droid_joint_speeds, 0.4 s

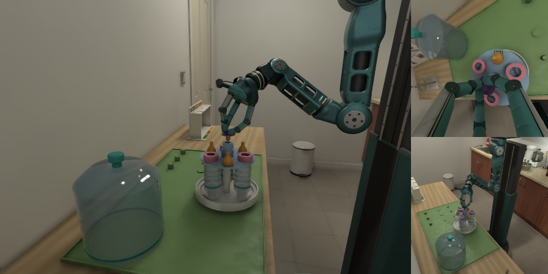R joints 12 -10 137 50 -73 140, 423 67 238, 42 32 -85, -67 -52 -52, 8, tips 0 -3 150, 14 8 152, -15 9 151. Torso joints 836. Base. Camera 383 749 421, 14 -94 -30, -99 -15 -1

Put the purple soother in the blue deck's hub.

[0.04, -0.09, -0.16, 0.12, 0.16, -0.24, 1.00, 0.000, 0.000, 0.000, 0.000, 0.002, 0.000, 0.000, 0.002, 0.000, 0.000, 0.000, 0.000, 0.000]
